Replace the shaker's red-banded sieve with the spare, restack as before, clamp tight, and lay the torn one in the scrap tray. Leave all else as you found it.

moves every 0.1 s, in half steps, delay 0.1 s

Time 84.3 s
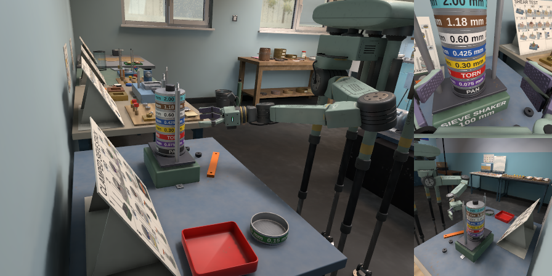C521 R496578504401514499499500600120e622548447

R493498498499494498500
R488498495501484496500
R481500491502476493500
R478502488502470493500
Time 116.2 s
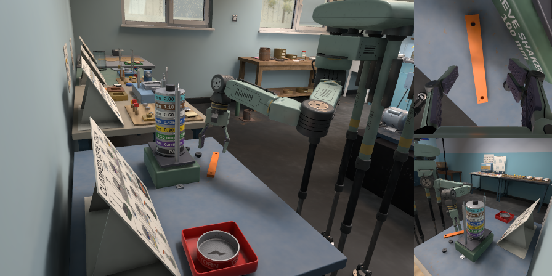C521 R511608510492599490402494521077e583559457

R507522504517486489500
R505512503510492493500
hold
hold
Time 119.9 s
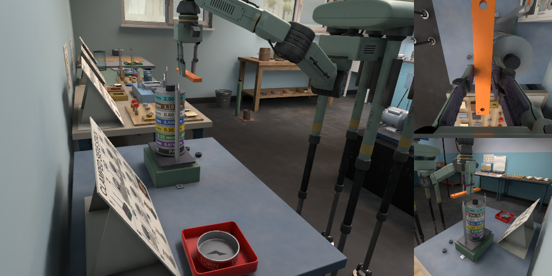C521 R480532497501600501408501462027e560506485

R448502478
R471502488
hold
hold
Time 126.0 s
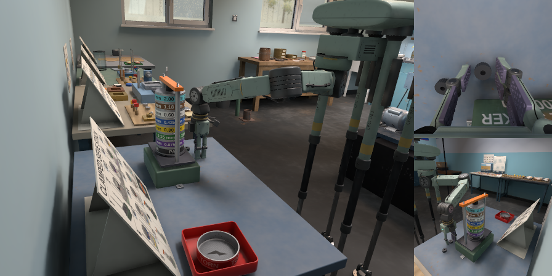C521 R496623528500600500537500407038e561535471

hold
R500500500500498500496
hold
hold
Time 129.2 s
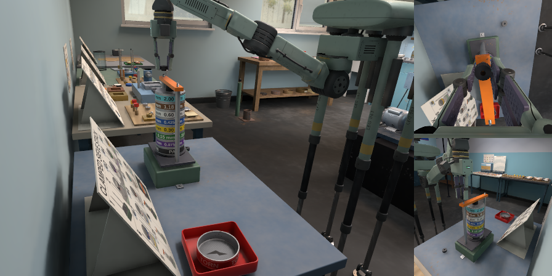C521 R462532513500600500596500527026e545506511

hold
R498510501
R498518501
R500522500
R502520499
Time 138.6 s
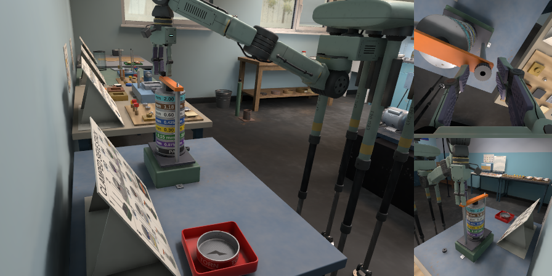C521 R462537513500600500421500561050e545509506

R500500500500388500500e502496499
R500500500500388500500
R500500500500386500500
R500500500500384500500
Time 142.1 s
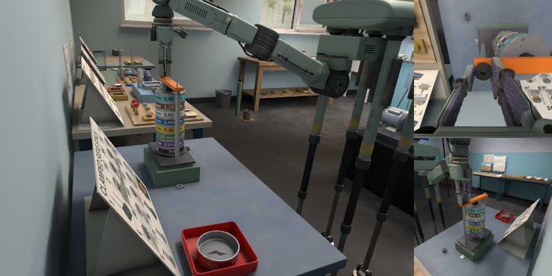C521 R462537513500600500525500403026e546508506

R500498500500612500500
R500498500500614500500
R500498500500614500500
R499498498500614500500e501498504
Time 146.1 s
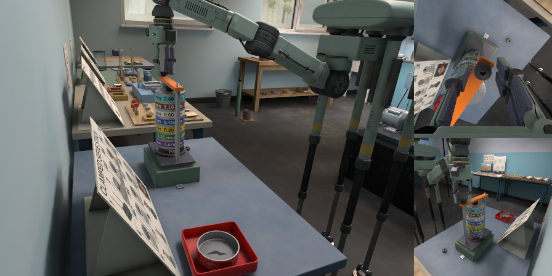C521 R462536513500600500548500588036e546507507

hold
R500500500500500500500
hold
R500500500500508500497
R500500500500546500500
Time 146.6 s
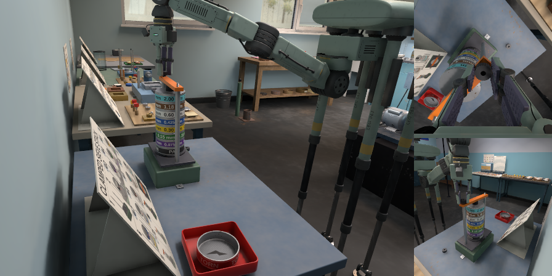C521 R462537513500600500545500589026e546507507

R500500500500588500500
R500500500500610500500e503500497
R500500500500614500500
R500500500500612500500
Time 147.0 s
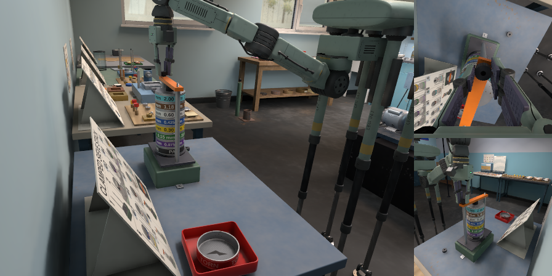C521 R462537513500600500584500554026e546507507

R500500500500612500500
R500500500500612500500e502498499
R500500500500614500500
R500500500500612500500
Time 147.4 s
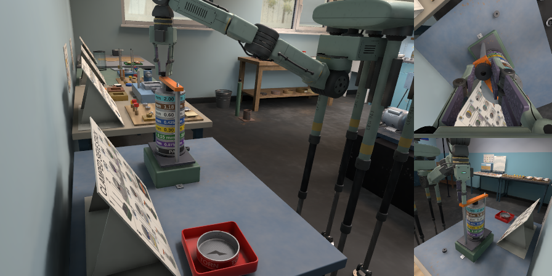C521 R462537513500600500596500473026e546508506

R499498498500614500500
R499498498500614500500
R499498498500614500500e501498502
R500498500500612500500
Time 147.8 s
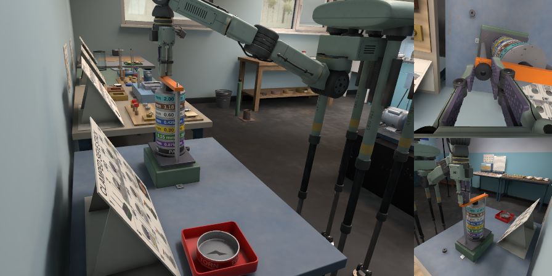C521 R462537513500600500544500410026e546509506

R499498498500614500500
R499498498500612500500
R499498498501614502500e501498498
R498498501501614502500
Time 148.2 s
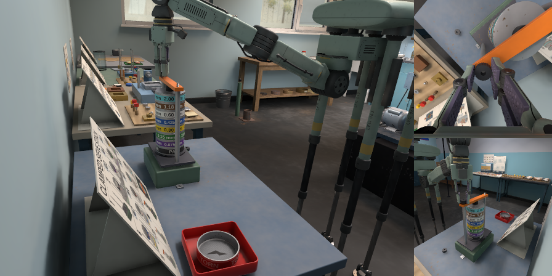C521 R462537513501600500464500407026e545509507

R498498501501612502500
R498498501500614500500
R498498501500612500500e501498504
R498498501501612502500
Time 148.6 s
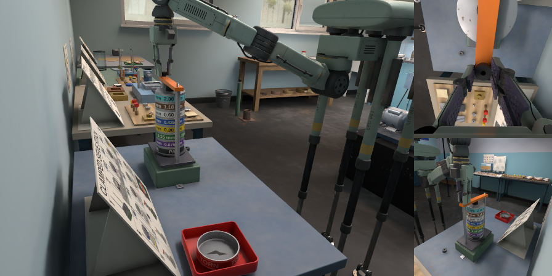C521 R462537513501600500407501464026e545510506

R498498501501612502500
R498498501501614502500
R498498501500616500500e501500504
R498498501500612500500
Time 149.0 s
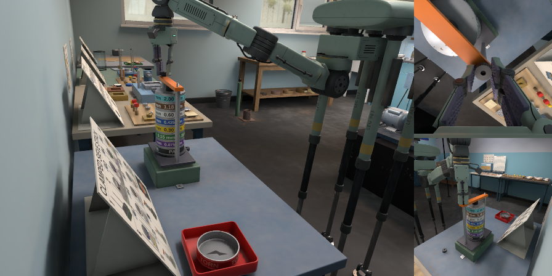C521 R462537513500600500411500546026e545510506

R498498501501596502529
R500498500501522502500
R501498502500436500500e502494501
R501500502500394500500
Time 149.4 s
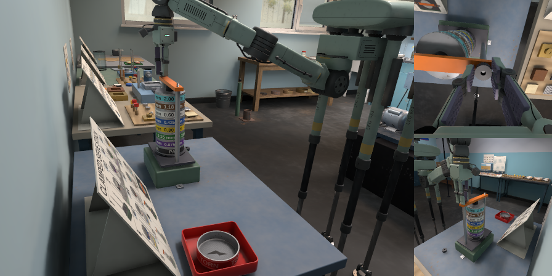C521 R462537513500600500449500586030e545510506

R500500500500386500500
R499500498500386500500
R498500501500386500500e503494503
R501500502500386500500
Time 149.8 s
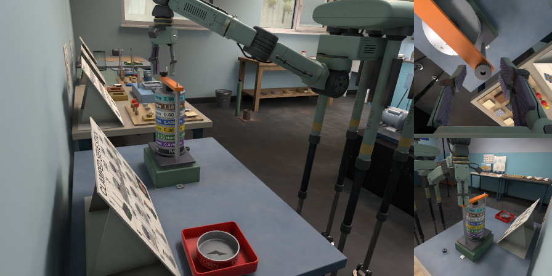C521 R462536513500600500403500523055e545510506

R502500499500388500500
R500500500500388500500
R500500500500388500500e502496501
R500500500500386500500
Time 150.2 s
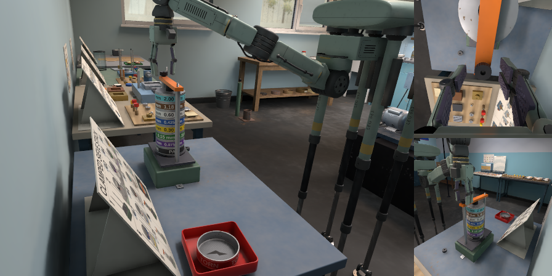C521 R462537513500600500418500443055e545509506

R499500498500388500500
R500500500500388500500
R500500500500386500500e504494501
R500500500500388500500
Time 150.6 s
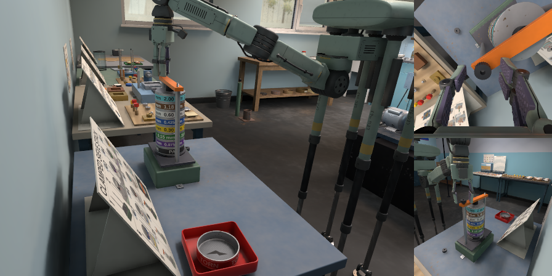C521 R462537513500600500498500400055e546508507

R500500500501388502500
R501502502501386502500
R500500500500388500500e502494501
R500500500502386499500
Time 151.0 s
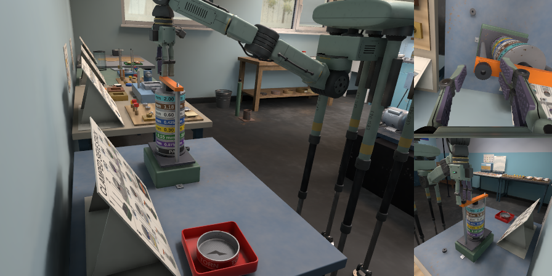C521 R462537513500600500564500423055e546508506

R500498500500386500469
R499500498500388500500
R500500500500392500500e502494501
R500500500500434500500
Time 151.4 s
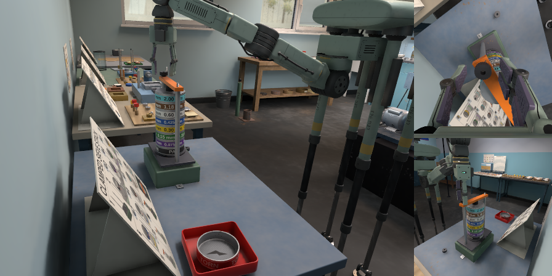C521 R462537513500600500600500507048e546507507

R500498500500474500500
hold
hold
R500500500500502500496
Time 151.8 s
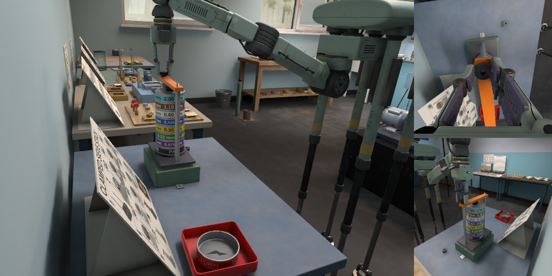C521 R462536513500600500596500527027e546507507

hold
hold
R500500500500546500500
R500500500500592500500
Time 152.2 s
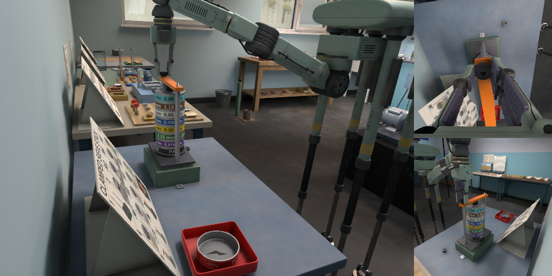C521 R462536513500600500597500524026e546507507

R500500500500612500500
R500500500500614500500e502500499
R500500500500612500500
R500500500500612500500
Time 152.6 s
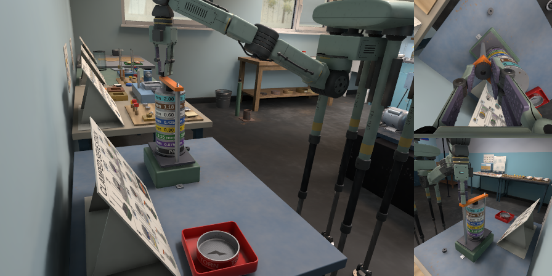C521 R462536513500600500589500454026e546508507

R500500500500614500500
R500500500500612500500e500500500
R500500500500614500500
R500500500500616500500
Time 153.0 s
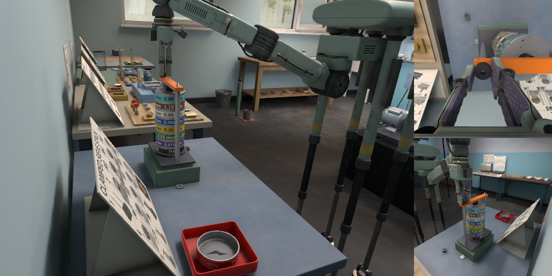C521 R462537513500600500516500401026e546509506

R500500500500614500500
R500500500500614500500e498498501
R500500500500612500500
R500500500500612500500
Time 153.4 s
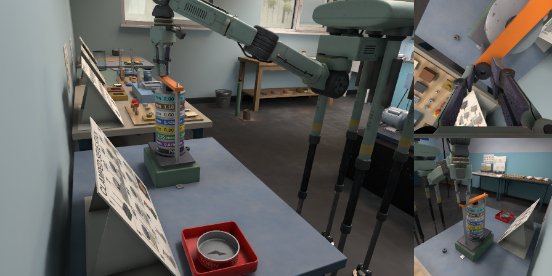C521 R462537513500600500436500423026e546509506

R500500500500612500500
R500500500500614500500e499498502
R500500500500614500500
R500500500500614500500
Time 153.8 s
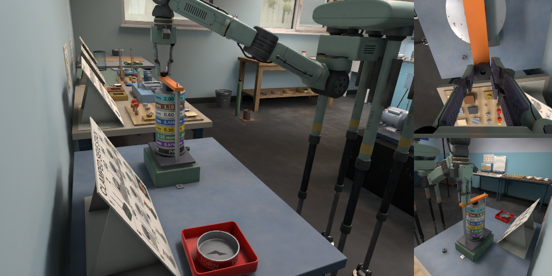C521 R462537513500600500400500495026e545509506

R500500500500614500500
R500500500500612500500e500498500
R500500500500614500500
R500500500500600500529
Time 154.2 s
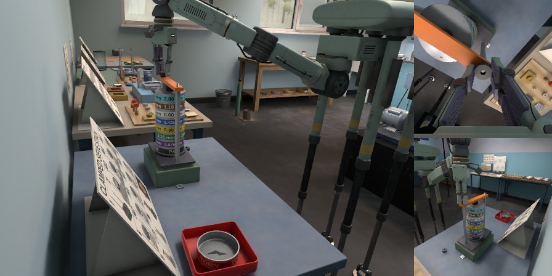C521 R462537513500600500422500562026e545510506

R500500500500524500500
R500500500500442500500
R500500500500400500500e502492501
R500500500500392500500
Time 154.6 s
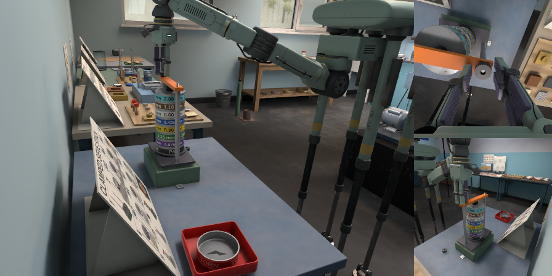C521 R462537513500600500435500576041e545510506

R500498500500390500500
R500500500500390500500
R500500500500390500500
R500500500500390500500e502494501
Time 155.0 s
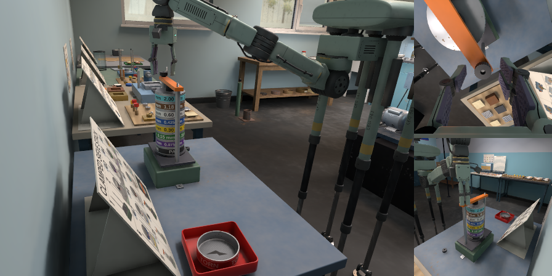C521 R462537513500600500400500507055e545510506

R500500500500390500500
R500500500500392500500
R500500500502392499500
R500500500500392500462e502494501
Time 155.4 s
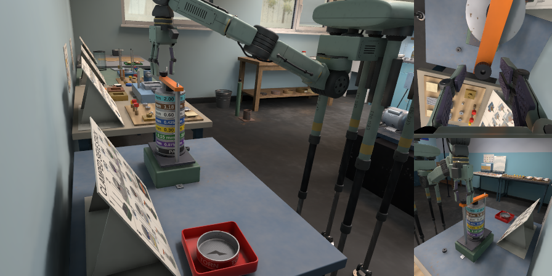C521 R462537513500600500433500425055e545509506

R500500500500390500500
R500498500500398500500
R500500500500436500500
R500502500500476500500
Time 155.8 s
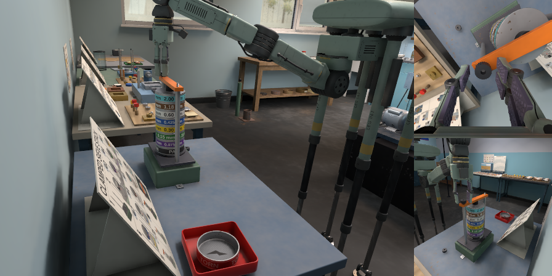C521 R462536513500600500496500400040e546509507

hold
hold
R500500500500544500500
R500500500500588500500
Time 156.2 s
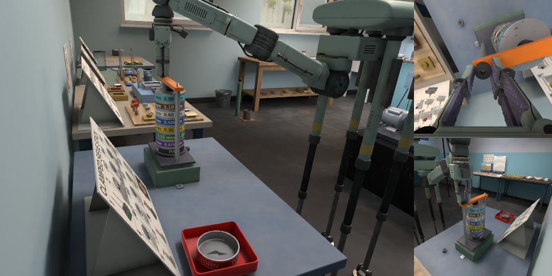C521 R462537513500600500507500400026e546509506

R500500500500606500500e502498499
R500500500500604500500
R500500500500604500500
R500500500500606500500
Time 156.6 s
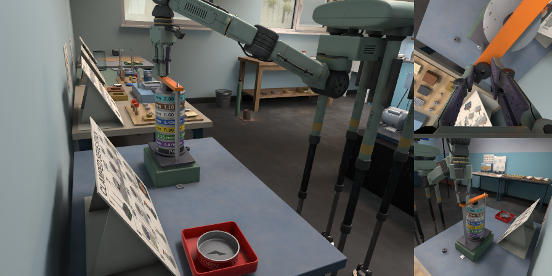C521 R462537513500600500440500420026e546509506

R500500500500606500500e500498500
R499500498500606500500
R499500498500606500500
R500500500500606500500
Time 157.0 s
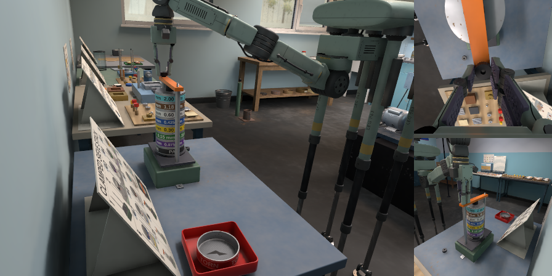C521 R462537513500600500401500485026e545509506

R500500500500610500500
R498500501500610500500e502498501
R498500501500610500500
R500500500500602500500
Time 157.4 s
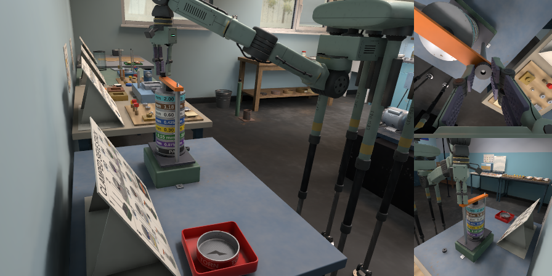C521 R462537513500600500419500559027e545510506

R501500502501564502500
R500500500501526502500
hold
hold
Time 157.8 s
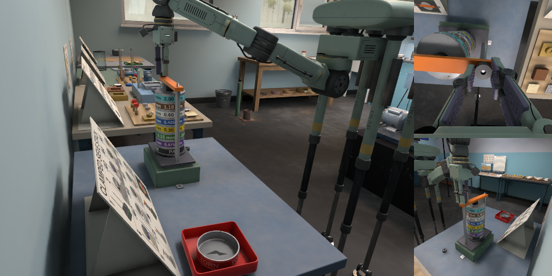C521 R462537513500600500456500590026e545510506

R500500500500502500518
hold
hold
hold
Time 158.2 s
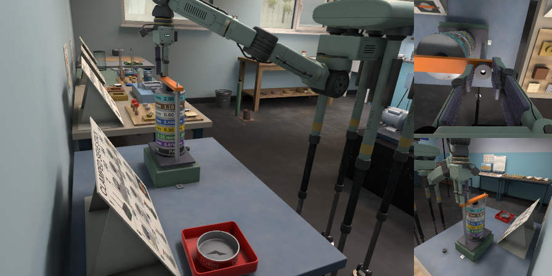C521 R462537513500600500456500590036e545510506

hold
hold
R500498500
R500488500
R504478505500498500500
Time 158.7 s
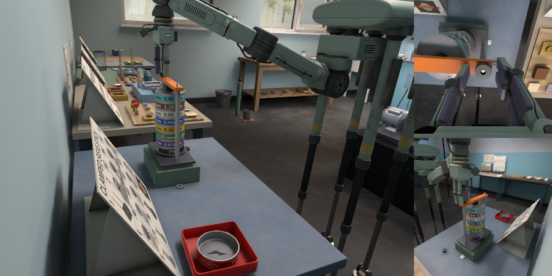C521 R462536513500600500457500590044e545510507

R522478531500486500500
R540486559500474500500e525488457
R552498572500468500500e529490450
R556512575502464499500e524498453
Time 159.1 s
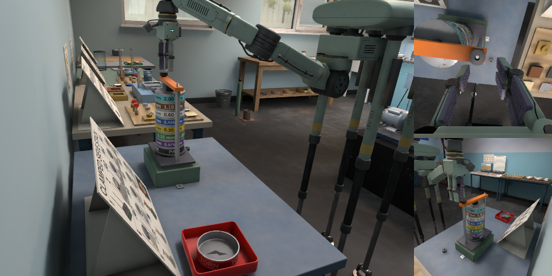C521 R468533521499600499446500584044e549507500

R552532570502460499500e517512458
R544548558501460498500e511514467
R532564545501460498500
R524576533502460499500
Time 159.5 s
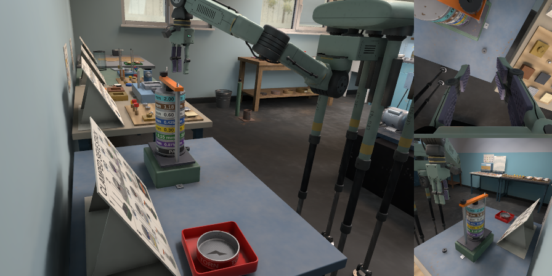C521 R478540535500600499424500565044e552510492

R514592521502460499500
R508602512502460499500e500542473
R505610509502462499500e503542474
R504612505502462499500e501546477
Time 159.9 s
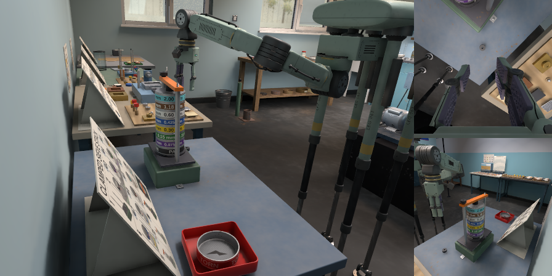C521 R481557539500600499410500544044e552517488

R504612505502462499500e499548482
R504610505502462499500e497550484
R503610503500462500500e500548485
R503612503500460500500e497550490
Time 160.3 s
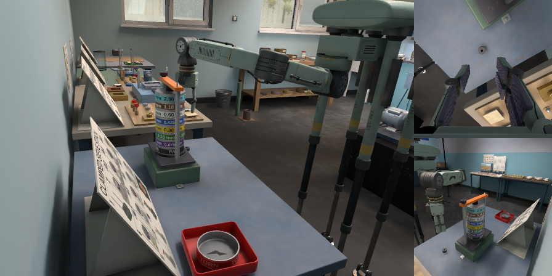C521 R481581540500600500401500517044e552527484

R504608505500462500500e496548495
R504602505500466500500e497546497
R504584505501472502500
R503560503501480502500
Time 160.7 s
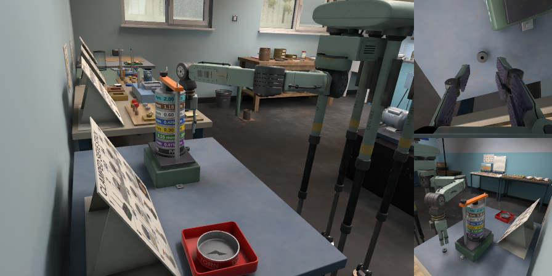C521 R482607541501600500401501486044e551539483

R502528501500490500500
R500510500500496500500
hold
hold
